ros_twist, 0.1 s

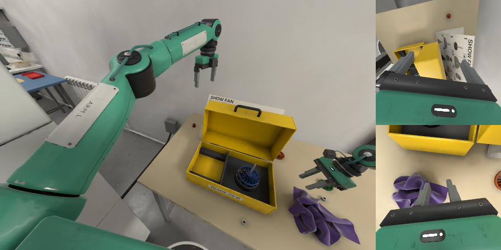R 487 -428 104, -4 47 -88, 100 9 0, 38. L 772 53 393, 0 0 -100, 82 -58 0, 110. Base. Camera 139 14 630, 75 15 -64, 20 -98 0

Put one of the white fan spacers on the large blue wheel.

right_twist: {linear: {x: -0.003, y: -0.225, z: -0.045}, angular: {x: 0.07, y: 0.00, z: 0.03}}
right_gripper: {position: 0.038}
left_twist: {linear: {x: 0.000, y: 0.000, z: 0.000}, angular: {x: 0.00, y: 0.00, z: 0.00}}
left_gripper: {position: 0.110}
cmd_vel: {linear: {x: 0.000, y: 0.000}, angular: {z: 0.00}}
